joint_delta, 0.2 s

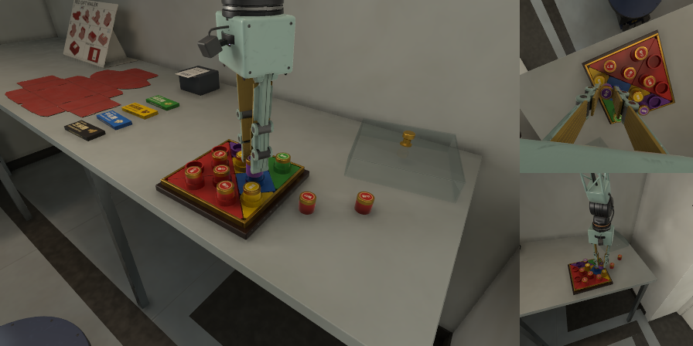R joints 38 38 113 -3 29 -8, 581 -444 941, -1 -2 -100, 46 89 -2, 33. Torso joints 155. Base. Camera 203 -744 1236, 65 50 -57, 61 -79 1

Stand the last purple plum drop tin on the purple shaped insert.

R450503496521502621494 B500500500
